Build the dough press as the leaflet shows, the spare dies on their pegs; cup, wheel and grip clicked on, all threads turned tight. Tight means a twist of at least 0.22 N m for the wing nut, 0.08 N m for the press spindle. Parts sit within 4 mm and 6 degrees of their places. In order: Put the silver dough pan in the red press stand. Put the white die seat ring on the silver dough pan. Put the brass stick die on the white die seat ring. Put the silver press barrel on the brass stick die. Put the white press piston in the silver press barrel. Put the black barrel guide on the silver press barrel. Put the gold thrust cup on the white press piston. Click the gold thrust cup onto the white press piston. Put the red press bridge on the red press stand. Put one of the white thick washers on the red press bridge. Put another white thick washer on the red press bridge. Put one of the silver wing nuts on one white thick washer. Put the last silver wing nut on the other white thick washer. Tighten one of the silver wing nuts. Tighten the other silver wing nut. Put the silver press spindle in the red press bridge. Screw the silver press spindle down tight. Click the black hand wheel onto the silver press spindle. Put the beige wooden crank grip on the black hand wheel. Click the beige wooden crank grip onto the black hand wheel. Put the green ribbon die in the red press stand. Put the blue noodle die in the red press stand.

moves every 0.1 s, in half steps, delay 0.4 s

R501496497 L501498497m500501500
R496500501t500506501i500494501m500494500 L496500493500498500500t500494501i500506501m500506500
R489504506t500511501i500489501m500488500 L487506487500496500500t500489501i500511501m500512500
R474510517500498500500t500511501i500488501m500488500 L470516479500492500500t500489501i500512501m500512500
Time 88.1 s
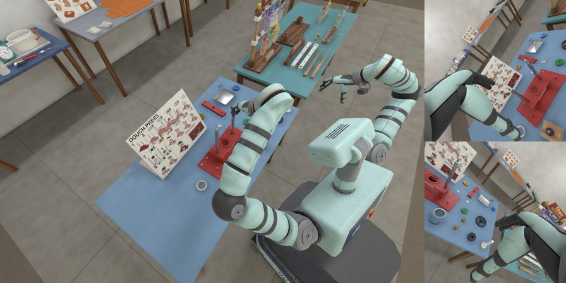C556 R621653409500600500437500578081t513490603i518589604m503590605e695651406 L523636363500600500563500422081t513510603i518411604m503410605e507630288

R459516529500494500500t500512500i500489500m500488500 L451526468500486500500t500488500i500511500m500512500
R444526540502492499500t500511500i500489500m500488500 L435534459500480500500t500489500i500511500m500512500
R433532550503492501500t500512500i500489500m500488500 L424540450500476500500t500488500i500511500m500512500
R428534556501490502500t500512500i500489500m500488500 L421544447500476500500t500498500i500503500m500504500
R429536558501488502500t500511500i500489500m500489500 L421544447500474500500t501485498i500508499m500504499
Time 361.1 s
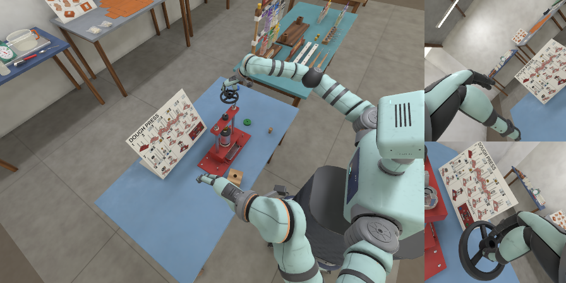C556 R514680446500600499401501516019t512523604i518555605m503555605e610653438 L497628297467591524574541447081t513510603i518411604m503411605e559638220

R489462405500538500500e471460446
R488484396500536500500e463468441
R489500400500530500500e464484443
R493512411500526500500e467492448
R499516435500518500500e478496461 Le499498503
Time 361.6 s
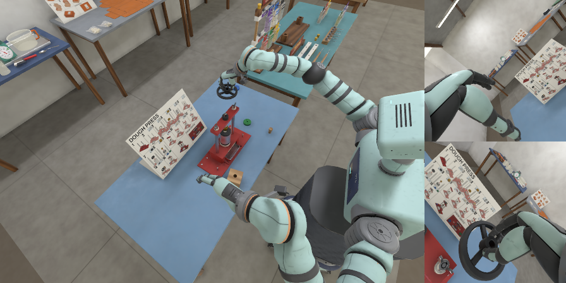C556 R510658428500600500412500547019t512523604i518555605m503555605e602639427 L497628297467591524574541447081t513510603i518411604m503411605e559638220

R503516459498512501500
R505516484
R505512496
R504508501
R503502501
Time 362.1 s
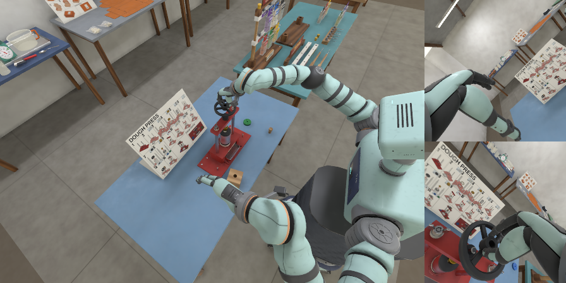C556 R507661404500600500426500567019t512523604i518555605m503555605e595633413 L497628297467591524574541447081t513510603i518411604m503411605e559637219

hold
R504498501
hold
hold
hold
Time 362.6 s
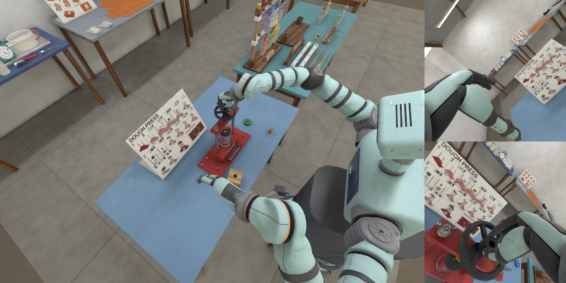C556 R507664403500600499427500568019t512523604i518555605m503555605e594634413 L497628297467591524574541447081t513510603i518411604m503411605e559637219

hold
R505496503
R506496504
hold
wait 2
Rt501519494i499486495m501492496
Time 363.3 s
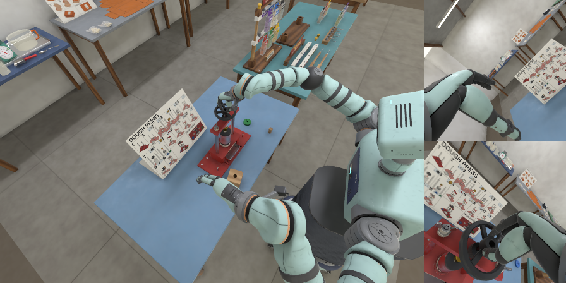C556 R507664403500600499427500568019t512523604i518555605m503555605e594634413 L497628297467591524574541447081t513510603i518411604m503411605e559637219

hold
hold
hold
hold
hold
hold
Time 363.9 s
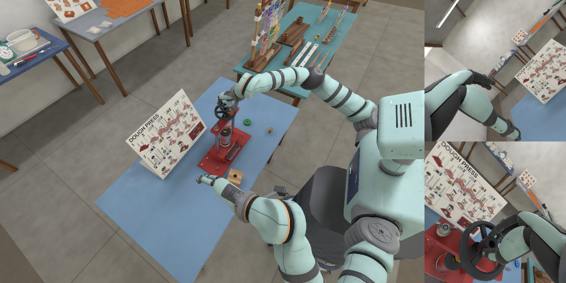C556 R507664403500600499427501568019t512523604i519555605m503554605e595634414 L497628297467591524574541447081t513510603i518411604m503411605e559637219

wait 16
R506500498501496502500
R506502498499492503500
R506504498
R504504501498498501500
R503502501t503520494
R504502501
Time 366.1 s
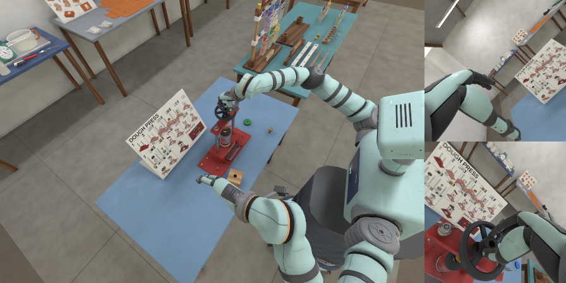C556 R508665403499600500425500567019t512523604i519555605m503554604e595634414 L497628297467591524574541447081t513510603i518411604m503411605e559637219

R504504501
R504504501
R504502501
hold
hold
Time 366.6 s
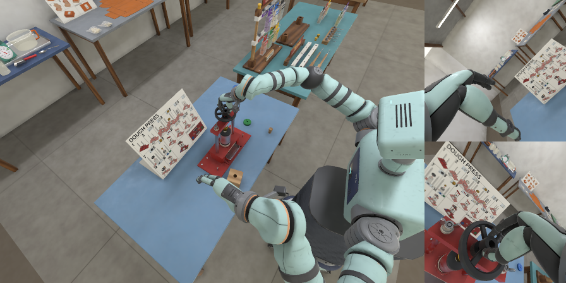C556 R508666403499600499424500565019t513523605i519555605m503554604e595635416 L497628297467591524574541447081t513510603i518411604m503411605e559637219

hold
hold
hold
Rm501494498
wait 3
R504500501t502524491i498484494m501492496
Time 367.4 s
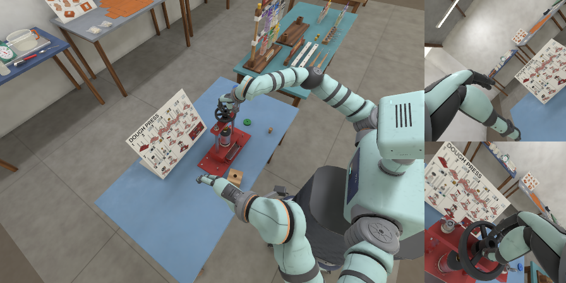C556 R508667403499600499424500565019t513523605i519555605m503554604e595635416 L497628297467591524574541447081t513510603i518411604m503411605e559637219

R504504501t503531487i498480492m501489496
R504508501t503532486i498479491m501489495
R504508501
R504508501t504531486
R504510501
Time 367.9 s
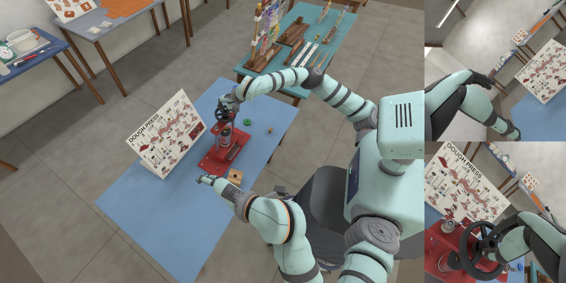C556 R508668403499600499424500565019t513523604i518555605m503555605e595636416 L497628297467591524574541447081t513510603i518411604m503411605e559637219

R504514501
R503520501
R503524503
R503528503
hold
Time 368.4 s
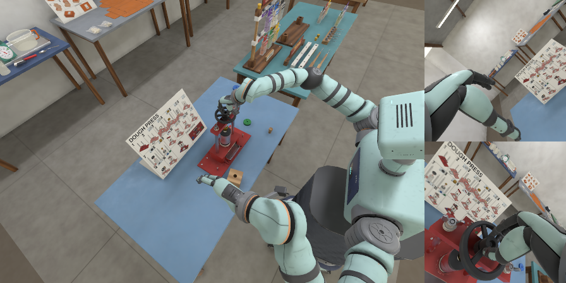C556 R508670403498600499424500565019t513524604i517555605m504556605e595637417 L498628297467591524574541447081t513510603i518411604m503411605e560637219

hold
hold
hold
R503518503t503528487i499479492m500489496
R503510503t503525489i499480493
R503502503t503524491i500482494m500490497
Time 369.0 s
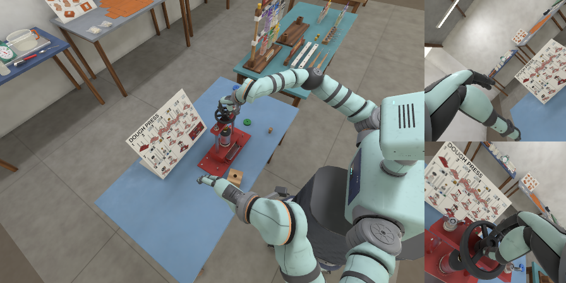C556 R508670403498600498424499565019t513525604i517556605m504556605e595637417 L498628297467591524574541447081t513510603i518411604m503411605e559637220

R503494503t503522492i500483495m501491498
R505490503t502522492i499484495m501492498
R504488501t501522492i498486495m501494497
Rt501521492m501494497
Rt502521493
hold
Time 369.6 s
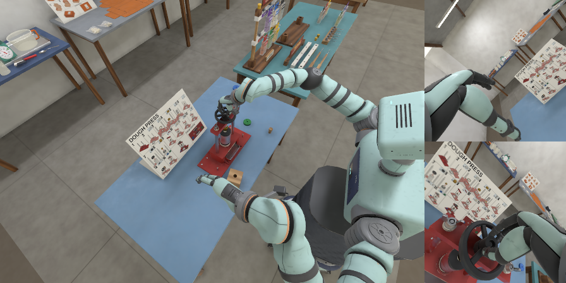C556 R508670403499600498424500565019t513523604i519555605m503555605e595637417 L497628297467591524574541447081t513510603i518411604m503411605e559637220

Ri499487496
Rm500494498
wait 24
R504494501t501519494i500488496
R504496501t500509498i500494499m500497499
Rt500499500i500501500m500501500
